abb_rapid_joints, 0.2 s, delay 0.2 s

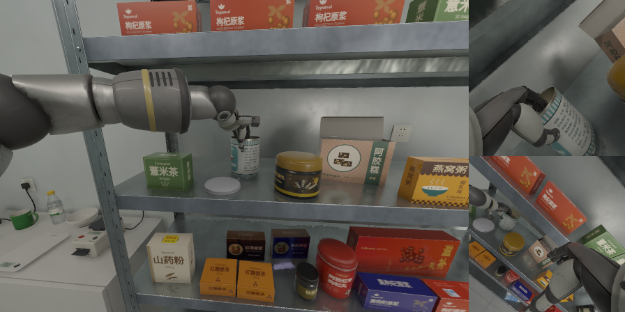R joints -2 141 58 71 124 -105 26, 338 -268 378, 0 0 -100, 100 0 0, 81, tips 13 -10 103, 18 89 104, 3 90 105, -11 90 102, -24 88 86. L joints 127 26 -108 89 71 -51 62, 646 18 121, 41 -10 -91, -88 23 -42, 31, tips 13 -18 104, 17 -63 106, 4 -61 105, -11 -64 102, -23 -72 92. Torso joints 359. Camera 135 8 213, 97 8 -25, 8 -100 0
T_ROB_R: MoveAbsJ [-2.3,140.8,57.8,71.4,124.1,-105.0,25.8], vmax, fine, tool0;
T_ROB_R: g_MoveTo 80.6;
T_ROB_R: Set_thumb [12.5,-10.3,103.3];
T_ROB_R: Set_index [17.8,89.0,104.3];
T_ROB_R: Set_middle [3.3,89.6,105.3];
T_ROB_R: Set_ring [-10.6,89.9,102.2];
T_ROB_R: Set_little [-23.7,87.8,85.8];
T_ROB_L: MoveAbsJ [126.9,26.1,-107.7,88.7,71.0,-50.8,62.0], vmax, fine, tool0;
T_ROB_L: g_MoveTo 31.2;
T_ROB_L: Set_thumb [12.9,-18.2,104.2];
T_ROB_L: Set_index [17.3,-63.4,105.6];
T_ROB_L: Set_middle [3.7,-60.7,104.6];
T_ROB_L: Set_ring [-10.6,-63.9,101.7];
T_ROB_L: Set_little [-23.1,-71.9,91.6];
Set_torso [359.2];

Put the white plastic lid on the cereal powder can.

T_ROB_L: MoveAbsJ [127.4,26.1,-107.3,88.2,71.9,-51.2,61.1], vmax, fine, tool0;
T_ROB_L: g_MoveTo 36.1;
T_ROB_L: Set_thumb [12.9,-13.7,104.7];
T_ROB_L: Set_index [17.4,-64.9,105.5];
T_ROB_L: Set_middle [3.7,-64.8,105.5];
T_ROB_L: Set_ring [-10.6,-65.1,101.7];
T_ROB_L: Set_little [-23.1,-71.1,91.6];
